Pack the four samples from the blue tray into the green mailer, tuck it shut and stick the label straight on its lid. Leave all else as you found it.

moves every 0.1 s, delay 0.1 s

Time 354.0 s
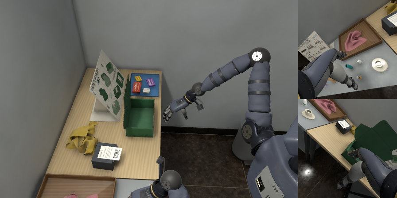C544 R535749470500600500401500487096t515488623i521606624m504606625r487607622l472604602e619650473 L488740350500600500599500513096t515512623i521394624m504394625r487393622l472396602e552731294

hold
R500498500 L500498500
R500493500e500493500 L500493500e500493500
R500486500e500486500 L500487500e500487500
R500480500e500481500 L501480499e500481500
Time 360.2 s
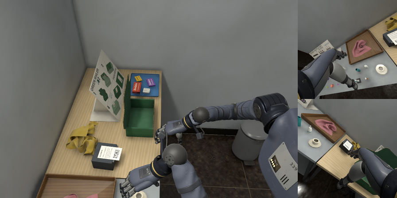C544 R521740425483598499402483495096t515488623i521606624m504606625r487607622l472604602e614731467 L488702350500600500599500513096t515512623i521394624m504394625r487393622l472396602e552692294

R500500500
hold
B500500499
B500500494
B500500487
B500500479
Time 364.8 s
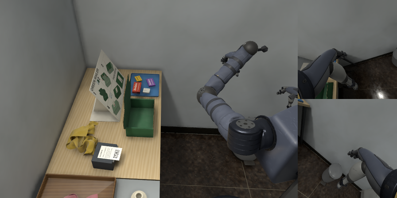C544 R693740499498598517488482598096t515488623i521606624m504606625r487607622l472604602e743731407 L616702526500600500520500402096t515512623i521394624m504394625r487393622l472396602e565693456

B563500500
B567500500
B569500501
B570500501
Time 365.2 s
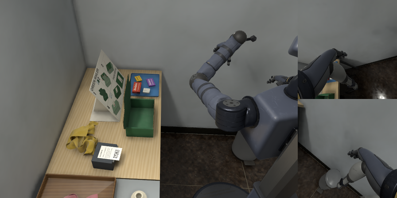C544 R688740526498598517488483598096t515488623i521606624m504606625r487607622l472604602e738731433 L610702553500600500521500402096t515512623i521394624m504394625r487393622l472396602e560693482

B569500501
R500500499 B566500501
B561500501
B556500500
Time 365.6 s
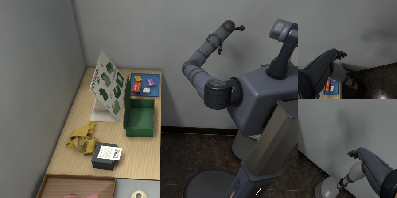C544 R681740555498599517488483598096t515488623i521606624m504606625r487607622l472604602e732731461 L603702581500600500521500402096t515512623i521394624m504394625r487393622l472396602e554693510

B549500500
B540500500
B530500500
B521500500
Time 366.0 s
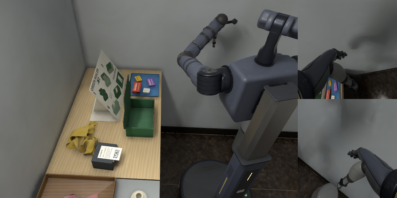C544 R677741574498599517488483598096t515488623i521606624m504606625r487607622l472604602e727731482 L599702601500600499521499402096t515512623i521394624m504394625r487393622l472396602e549693531

B510500500
B503500503
B500500510
B499500519
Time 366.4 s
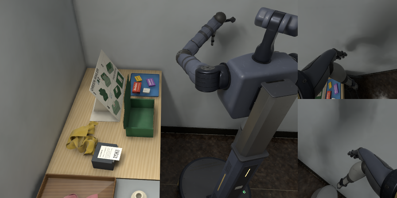C544 R676740578498598517487483598096t515488623i521606624m504606625r487607622l472604602e726731488 L598702604500600500521500402096t515512623i521394624m504394625r487393622l472396602e548693536

B499500529
R498500501 B500500538
L498500500 B500500546
R498500500 L498500499 B500500553
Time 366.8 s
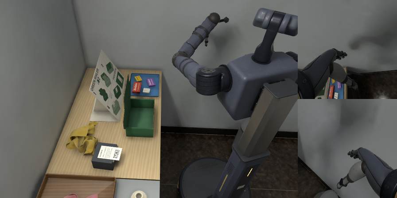C544 R664740582496598517478483596096t515488623i521606624m504606625r487607622l472604602e723731496 L584702601500600500530500405096t515512623i521394624m504394625r487393622l472396602e542693530

B500500560
B500500566
L499500500 B500500571
B500500576
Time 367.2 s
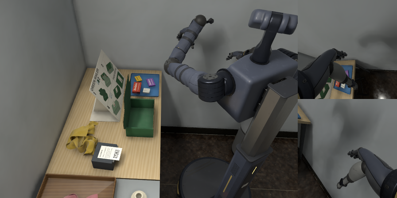C544 R640740588493598516461483591096t515488623i521606624m504606625r487607622l472604602e714731513 L558702592500600500547500412096t515512623i521394624m504394625r487393622l472396602e530693515

R499499500 L499500499 B500500580
B500500582
B500500583
B500500584
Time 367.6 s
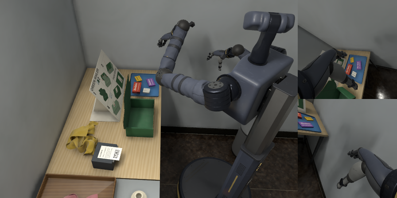C544 R607740588490598514441483579096t515488623i521606624m504606625r487607622l472604602e697731533 L527702573500600500566500425096t515512623i521394624m504394625r487393622l472396602e518693492

B500500584
B500500582
B500500579
B500500575
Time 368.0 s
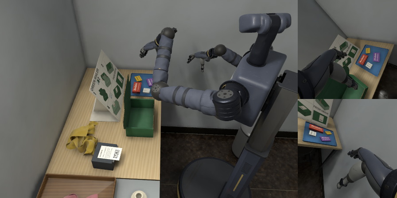C544 R575740581487599511424483562096t515488623i521606624m504606625r487607622l472604602e675731549 L500702546500600500583500444096t515512623i521394624m504394625r487393622l472396602e511693466

B500500570
R501500500 B500500565
B500500558
B500500551
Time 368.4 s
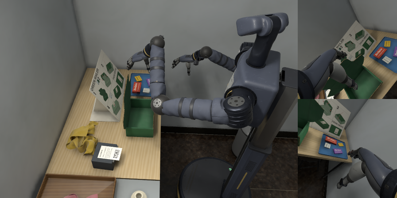C544 R550740569485599508413483545096t515488623i521606624m504606625r487607622l472604602e654731558 L484702520500600500592500462096t515512623i521394624m504394625r487393622l472396602e511693442

L501499501 B500500543
B500500535
R501500501 B500500526
L500500501 B500500517
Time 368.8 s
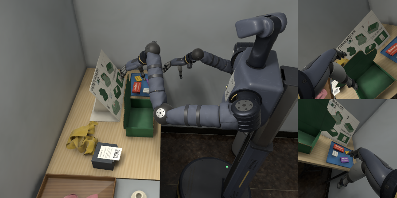C544 R537740559484598506408483535096t515488623i521606624m504606625r487607622l472604602e640731562 L477702503500600500596500473096t515512623i521394624m504394625r487393622l472396602e513693428

R502500501 L501500502 B500500508
hold
hold
hold
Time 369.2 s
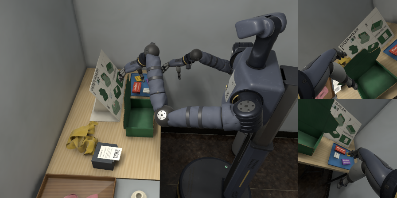C544 R535740558484598506407483532096t515488623i521606624m504606625r487607622l472604602e637731562 L476702500500600500597500475096t515512623i521394624m504394625r487393622l472396602e514693425

hold
hold
hold
Li501500500r500516501l500505502
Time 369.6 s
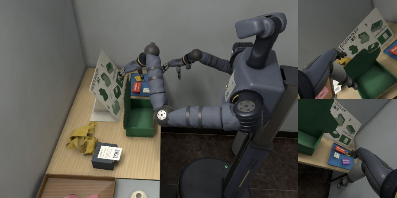C544 R535740558484598506407483533096t515488623i521606624m504606625r487607622l472604602e637731562 L476702500500600500597500475096t515512623i521394624m504394625r487393622l472396602e514693425

Li502500500m501500500r500543492l502529507
Li502500500m502500500r502561465l506557491
Lr503546448l507557463
Ll504531455
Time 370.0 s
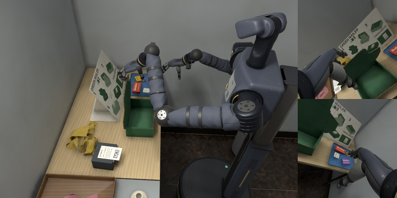C544 R535740558484598506407483533096t515488623i521606624m504606625r487607622l472604602e637731562 L476702500500600500597500475096t515512623i523395624m505394625r488451599l476444602e514693425

Ll500507469
Ll500500490
Lr500500496l501500495
Ll501499497
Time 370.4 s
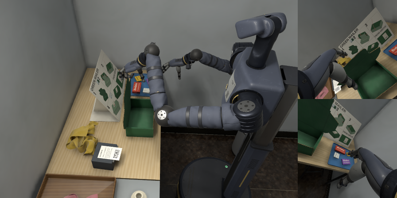C544 R535740558484598506407483533096t515488623i521606624m504606625r487607622l472604602e637731562 L476702500500600500597500475096t515512623i523394624m506394625r490460570l478462562e514693425

Ri501500500m501500500r500484501l500495502 Lr500500498l501500498
Ri502500500r500456492l502471507 Lr500500499l500500499
Ri502500500m502500500r502439465l506443491
Rr503454448l507443463
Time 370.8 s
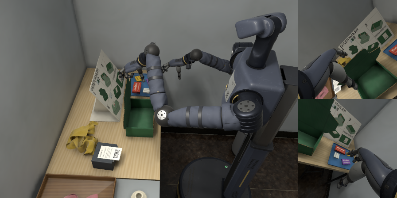C544 R535740558484598506407483533096t515488623i523605624m505606625r487573618l473584608e637731562 L476702500500600500597500475096t515512623i523394624m506394625r490460567l479461559e514693425

Rl504469455
Rl501493469 Ll500500501
Rl500500490
Rt500502501i500496501m500498500r500501496l501500495 L500500499t500498501i500504501m500502500
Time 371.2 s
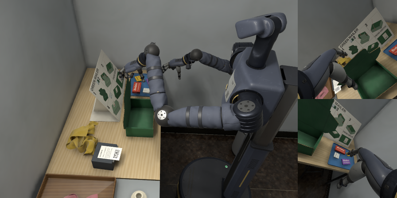C544 R535740558484598506407483533096t515488623i523606624m506606625r490539570l478539563e637731562 L476702500500600500597500475096t515512623i523394624m506394625r490460566l479461560e514693425

R492503503500499499500t500511501i500486501m500489500r500501496 L499504492503498500500t500490501i500514501m500511500e498504487
R483506506500498499500t500511501i501486501m500488500l500501498 L498510482507496500500t500489501i500514501m500512500e496508471
R470511510500496498500t500513500i501490500m500488500 L495516472512494500500t500487501i501511500m500512500e498516457
R461515513499495496500t500505500m500495500 L494519464515493500500t500488500i501511500m500512500e504526451
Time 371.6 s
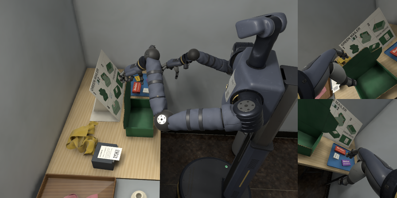C544 R530742560485599505406484531080t515498624i524591626m506595625r490540566l479539559e634731563 L476704496500600507598502479080t515502624i523409626m506405625r490460566l479461560e513694419

R456516515499495496500t500505500i500498500m500495500 L495521461516492500500t500488500i500511500m500512500e510531450
R455516516499495497500t500507500i499497500 L495522462516491500500t500489500i500511500m500512500
R455517516499494497500t500502500i500499500m500499500 L496522462515491501500t500489500i500498500m500512500
R455517516499494497500m500499500 L496522462515492501500t500490500m500512500
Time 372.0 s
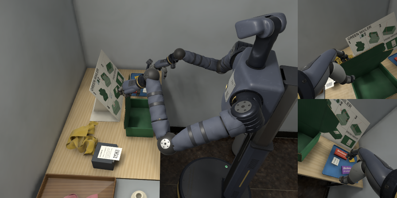C544 R512749567491600503403490523067t515507624i524588626m506589625r490540566l479539560e618730566 L473713481497595530600506492052t515488625i524421626m506420625r490460566l479461560e517706398

R454517516499494497500i500501500 L495522462516492500500t500490500m500505500
R454517516500494497500 L495522462516492500500t500497500m500505500
R455517515500494497500 L496522462516492500500t500497500
R455517514500495497500 L496523462516491501500t500495499i499503500m500503499l500500499
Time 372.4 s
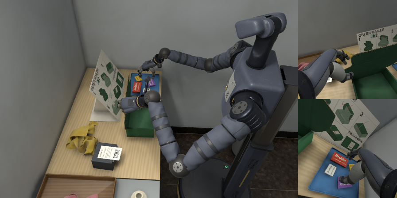C544 R493757574496600501401496515068t515505624i524588626m506589625r490540566l479539560e599727566 L471722465492586550600507505041t515478625i524415626m506429625r490460566l479461560e529718379

R463515512499496498500 L496523462516491501500t500499500i500501500m500501500e538513461
R474514509500497498500 L496523463516492500500t500499500i500509500
R486513506500498499500 L496522463516492500500i500511499l501500500
R493513502 L496522463515491501500i500512500
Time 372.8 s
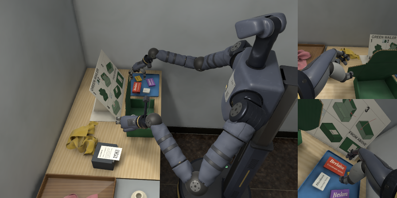C544 R479763579501600500400501509069t515505624i524588626m506589625r490540566l479539560e582722563 L468731450484572568598504519035t515476624i524421626m506431625r490460566l478461559e544724363

R498509501 L497519469513492501500t501489497i499503499m500505498r500499499
L498515477510495500500t499500500i500501500m501500500r500499500
L498508487506497500500t500502500i500502500
L499503495
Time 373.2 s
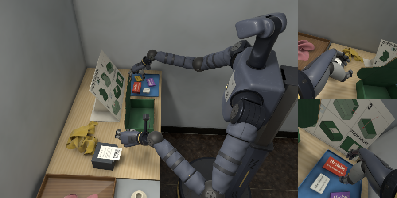C544 R478766579500600500400500509069t515505624i524588626m506589625r490540566l479539560e579722561 L467738438477560577596500528027t515472624i523428625m506432625r490459566l479461559e558727354

L500501500m500499500
hold
Rt500501500i500499500m500498500
R500507499t500505500
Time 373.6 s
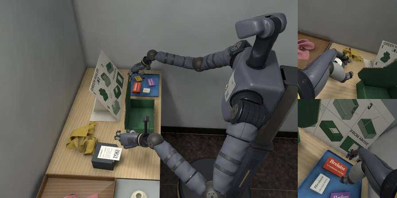C544 R478766579500600500400500509068t515505624i524588626m506589625r490540566l479539560e579722561 L466738438476559577596500529030t515475624i523431625m507431625r490459566l479461559e559727354

R500517498t500501500
R500526498
R499530499501500501500
R500528499
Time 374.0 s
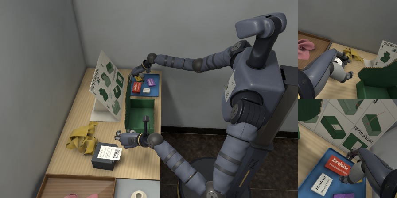C544 R478774579500600500400500509066t515507624i524588626m506587625r490540566l479539560e579723560 L466738438476559577596500529030t515475624i523431625m507431625r490459566l479461559e559727354

R500522499
R500515500500500500500
R500512500
R500507500
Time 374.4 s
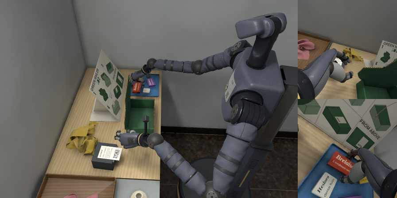C544 R478783578500600500400500509066t515507624i524588626m506587625r490540566l479539560e578725557 L466738438476559577596500529030t515475624i523431625m507431625r490459566l479461559e559727354

hold
R501506500m500501500
Rm501502500
hold
R501502500
R501497500m500501501
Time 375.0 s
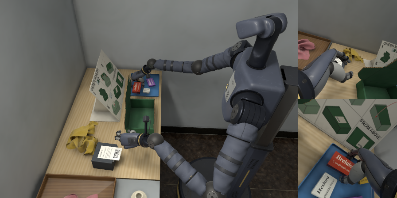C544 R477783578499600500400499509067t515506624i524587626m507587625r490540566l479539560e577724557 L467738438476559577596500529030t515475624i523431625m507431625r490459566l479461559e559727354

R499494500t500501501
R496492500
R496496500t499500500m500499500
R498504499t500500499
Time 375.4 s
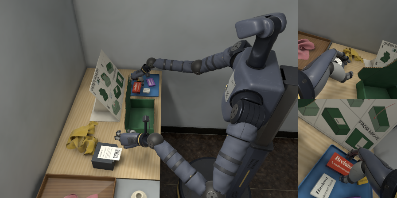C544 R477781578500600500400500509066t515507625i524588626m507588626r490540566l479539560e577724557 L466738438476559577596500529030t515475624i523431625m507431625r490459566l479461559e559727354

R500509500
R500509500
R500506500
R501506500
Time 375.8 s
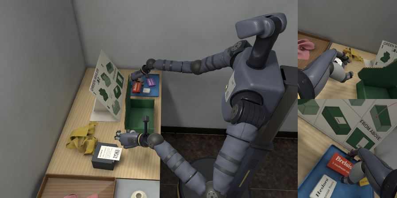C544 R476783578499600500400499509066t515506624i524588626m507586625r490540566l479539560e576724556 L467738438476559577596500529030t515475624i523431625m507431625r490459566l479461559e559727354

Rt500500501
Rm499501500
R502505501m499502500
R502497501
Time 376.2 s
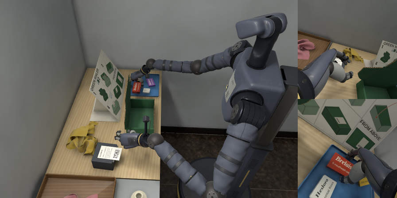C544 R476783578499600500400499509066t515506625i524588626m506586625r490540566l479539560e576724556 L467738438476559577596500529030t515475624i523431625m507431625r490459566l479461559e559727354

R502487501t501499500i500501500
R500474501t501504500i500498500m500497500r500500499l500500499
R500468500t501512500i500495500m500493500r500500497l500500498
R500469499t501519499i499491500m500490499l501500497
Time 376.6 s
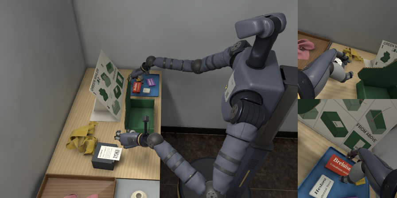C544 R476776578500600500400500509063t515508625i524587626m506586625r490540566l478539559e577723558 L466738438476559577596500529030t515475624i523431625m507431625r490459566l479461559e559727354

R500474500t499496500i500502500m501503500r500500501l500500501
R500484500l500500502
Rt499488500
Rm500502500
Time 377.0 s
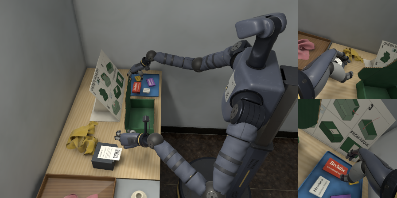C544 R476767578500600500400500509062t515509625i523587626m506586625r490540566l478539559e578722560 L466738438476559577596500529030t515475624i523431625m507431625r490459566l479461559e559727354

hold
hold
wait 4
R501509500t500499500
R502519500
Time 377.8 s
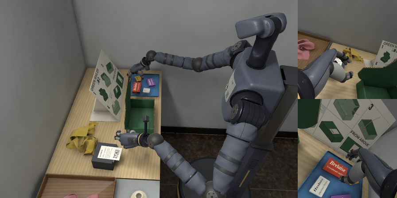C544 R476767578500600500400500509065t515507625i523587626m506587625r490540566l478539559e578722560 L466738438476559577596500529030t515475624i523431625m507431625r490459566l479461559e559727354

R503527499
R503529499
R502526500
R501520500
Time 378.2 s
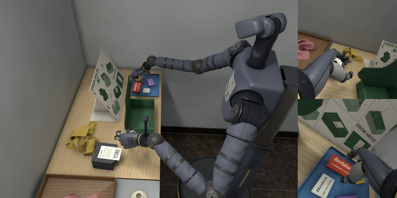C544 R477778578500600500400500509066t515506625i523587626m506587625r490540566l478539559e578724558 L466738438476559577596500529030t515475624i523431625m507431625r490459566l479461559e559727354

R500514500
R500511500
R500506500
hold
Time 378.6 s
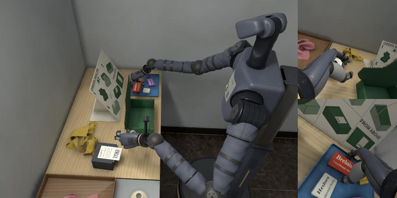C544 R477783578499600500400499509067t515505625i523587626m506587625r490540566l478539559e577724556 L467738438476559577596500529030t515475624i523431625m507431625r490459566l479461559e559727354

Rt501506500i500497500m500497500r500500499l500500499
Rt501511500i500495500m500495500r500500497l501500497
Rt501514500i500494500m500494500
R501502500t501512500m500497500r500500497l501501497
R499497500t501507500i500499500m500501500r500500497
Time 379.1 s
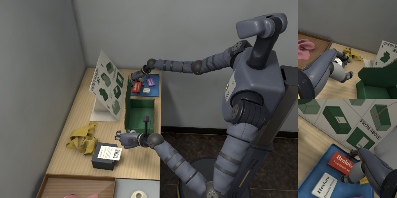C544 R478782578500600500400500509058t515510625i524583626m506582625r490540563l479539557e577724556 L467738438476559577596500529030t515475624i523431625m507431625r490459566l479461559e559727354

R496494500t501500500i500502500r500500497l500500498 L499500500
R495493500t500498500i500498500m500497500l500500498
R498498500t500493500i500503500m500501500r500501500l500500501
R500505500t499495500i500503500m500503500r500500503l500499502 L501500500
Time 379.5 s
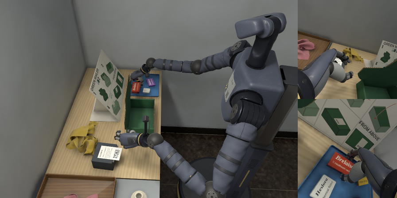C544 R476781578500600500400500509055t515512625i524582626m506582625r490540560l479540554e576724557 L466738438476559577596500529030t515475624i523431625m507431625r490459566l479461559e559727354

R500509500t500495500i500505500m500505500
R500507500l500500502
R501505501i500501500r500500502l500500502
Rt500499500
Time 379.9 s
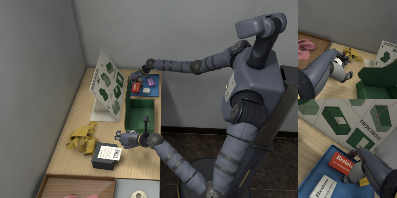C544 R476783578500600500400500509065t515507625i524587626m506586625r491540563l479539557e576724556 L467738438476559577596500529030t515475624i523431625m507431625r490459566l479461559e559727354

R500500500r500500502l500500502
Rm500501501
hold
hold
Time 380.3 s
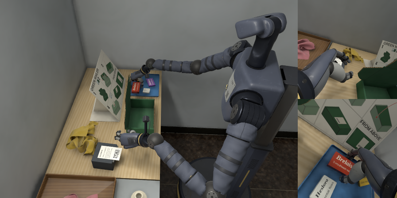C544 R476782578500600500400500509066t515506625i524587626m506586625r491540565l478539559e576724556 L466738438476559577596500529030t515475624i523431625m507431625r490459566l479461559e559727354

Rm500502500
R500498500
R500490501
R500480501
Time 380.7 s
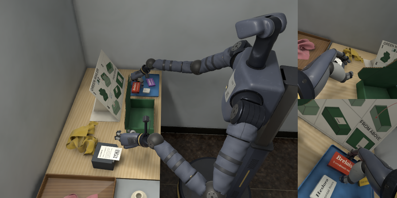C544 R476782578500600500400500509066t515506625i524587626m506588626r491540565l478539559e576724556 L466738438476559577596500529030t515475624i523431625m507431625r490459566l479461559e559727354

R501472500m500499500
R501471500
R501474500
R501480501
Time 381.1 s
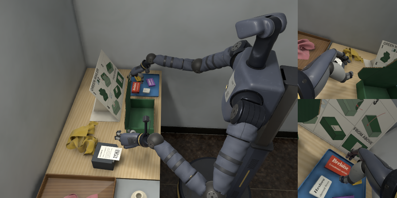C544 R476771578500600501400500509066t515506625i524587626m506587626r491540565l478539559e578723559 L467738438476559577596500529030t515475624i523431625m507431625r490459566l479461559e559727354

R500490500
R500497500
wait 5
R501500501
hold
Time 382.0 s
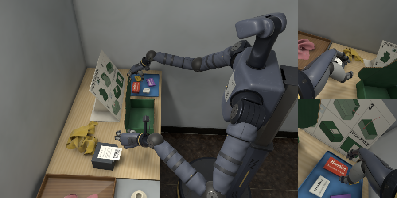C544 R476767578500600500400500509066t515506625i524587626m506587626r491540565l478539559e578722560 L467738438476559577596500529030t515475624i523431625m507431625r490459566l479461559e559727354

hold
hold
R500509498t500501500m500499500
R500519496t500507500i500497500m500496499l501500499
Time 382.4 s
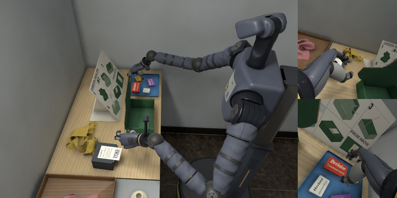C544 R476767579500600500400500509066t515506625i524587626m506587626r491540565l478539559e578722560 L467738438476559577596500529030t515475624i523431625m507431625r490459566l479461559e559727354

R500527495499500499500t500501500i500499500m500499500l501500500
R499528495t500508500i500496500m500496500
R499525497t500498500i500501500m500501500l500500501
R500520498i500501500
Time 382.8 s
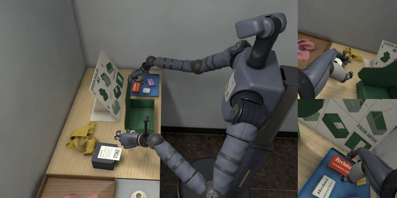C544 R476778577501600499400501509057t515512625i524584626m506584625r491540565l479539559e577724557 L466738438476559577596500529030t515475624i523431625m507431625r490459566l479461559e559727354

R500514500
R501511500
R501507500
hold
